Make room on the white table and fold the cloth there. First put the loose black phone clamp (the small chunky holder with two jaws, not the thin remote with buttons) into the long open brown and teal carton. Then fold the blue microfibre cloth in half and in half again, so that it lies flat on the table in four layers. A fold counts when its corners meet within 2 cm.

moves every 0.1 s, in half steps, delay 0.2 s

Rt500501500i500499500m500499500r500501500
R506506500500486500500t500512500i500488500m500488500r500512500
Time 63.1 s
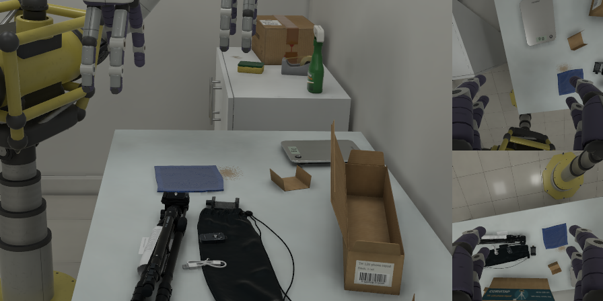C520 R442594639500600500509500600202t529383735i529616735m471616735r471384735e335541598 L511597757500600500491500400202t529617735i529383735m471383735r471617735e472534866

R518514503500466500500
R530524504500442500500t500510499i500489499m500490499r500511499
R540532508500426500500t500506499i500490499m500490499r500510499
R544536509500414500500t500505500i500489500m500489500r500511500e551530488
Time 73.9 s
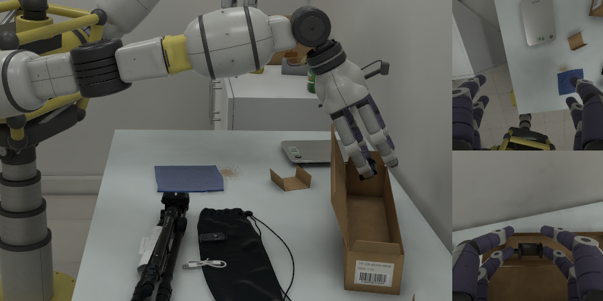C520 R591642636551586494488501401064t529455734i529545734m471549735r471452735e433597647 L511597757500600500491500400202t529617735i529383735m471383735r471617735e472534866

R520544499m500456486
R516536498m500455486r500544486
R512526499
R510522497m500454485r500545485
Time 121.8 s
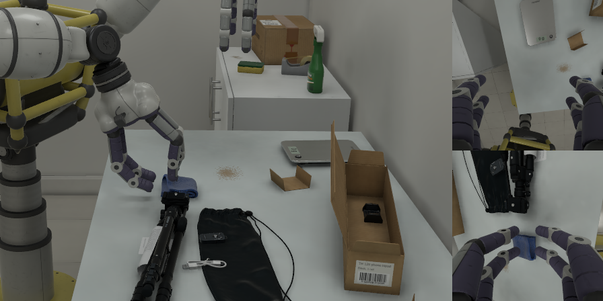C520 R466659652537593501407537500040t529467735i529532734m471532735r471467734e342569580 L511597757500600500491500400202t529617735i529383735m471383735r471617735e472535866

R520488549499500534500
R522490548499500534500
R518494541498500530500
R516494535498500523500
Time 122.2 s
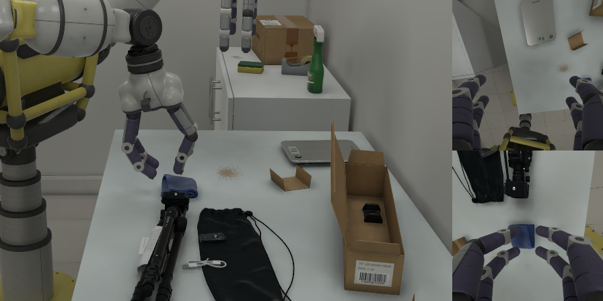C520 R468657661516599501401516500040t529467735i529532734m471533735r471467734e358561589 L511597757500600500491500400202t529617735i529383735m471383735r471617735e472535866

R509496525500500515500
R505498511
R501500502500500500500
hold
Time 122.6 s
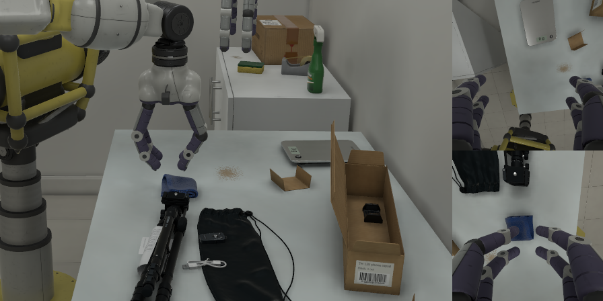C520 R470656667500600500400500500040t529467735i529532734m471533735r471467734e374558600 L511597757500600500491500400202t529617735i529383735m471383735r471617735e472535866

R500500500500500500500
hold
R501500498t500497500i500503500m500503500r500497500
R506502490
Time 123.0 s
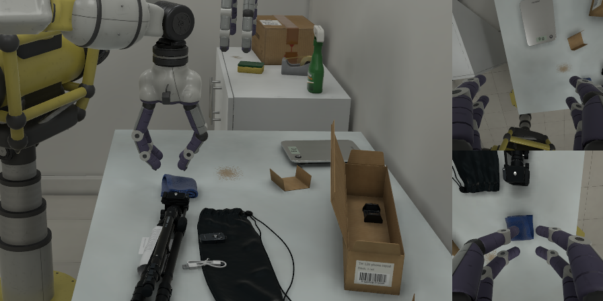C520 R470656667500600500400500500040t529467735i529532734m471533735r471467734e374558600 L511597757500600500491500400202t529617735i529383735m471383735r471617735e472535866

R511504480t500495500i500506500m500506500r500495500
R514504469t500495500i500506500m500506500r500495500e496504495
R518506462t500495500i500506500m500505500r500495500
R521504457t500493500i500507500m500507500r500493500
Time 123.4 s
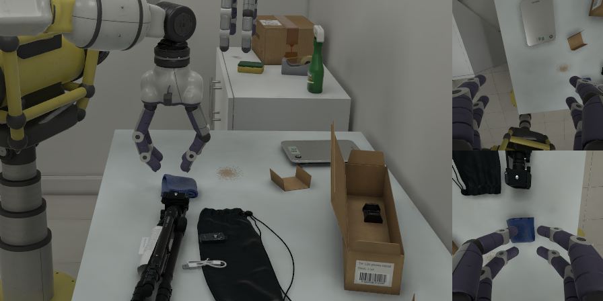C520 R472656664500600500400500500051t529462735i529538735m471538735r471462734e374559599 L511597757500600500491500400202t529617735i529383735m471383735r471617735e472535866

R521506457
R520510459t500492500i500508500m500509500r500491500
R517514462t500495500i500505500m500505500r500495500
R512520470t500494500i500506500m500506500r500493500
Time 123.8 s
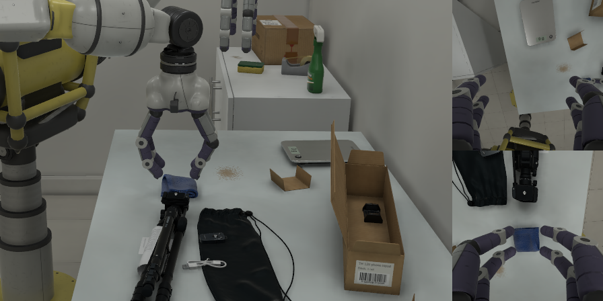C520 R476658655500600501400500500067t529454735i529546735m471546735r471454735e374562597 L511597757500600500491500400202t529617735i529383735m471383735r471617735e472535866

R507524481t500495500i500505500m500505500r500495500
R503526489t500496500i500505500r500495500
R502526491t500497500i500504500m500504500r500496500
R500524494
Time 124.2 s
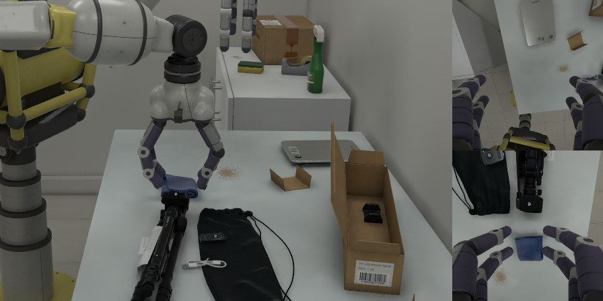C520 R478662650500600500400500500080t529447735i529552735m471552735r471447734e374565595 L511597757500600500491500400202t529617735i529383735m471383735r471617735e472535866

R499520496e499502498
R499514498e498498501
hold
R500502500
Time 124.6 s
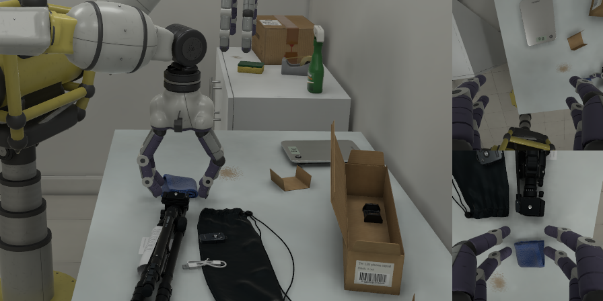C520 R478666649500600500400500500083t529446735i529554735m471555735r471445734e375566595 L511597757500600500491500400202t529617735i529383735m471383735r471617735e473535866

hold
R500500500
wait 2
R494502500
R487504499
R483504498
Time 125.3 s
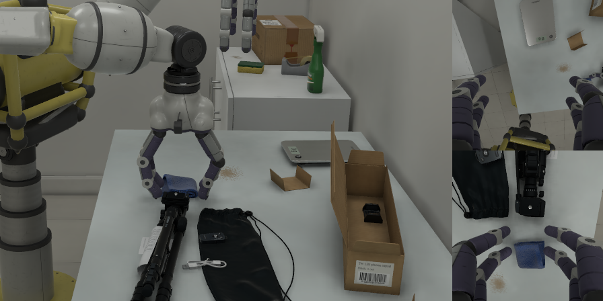C520 R478667649500600500400500500084t529446735i529554735m471555735r471445734e374566595 L511597757500600500491500400202t529617735i529383735m471383735r471617735e472535866

R484502500
R486500502
R488498501
R489498499
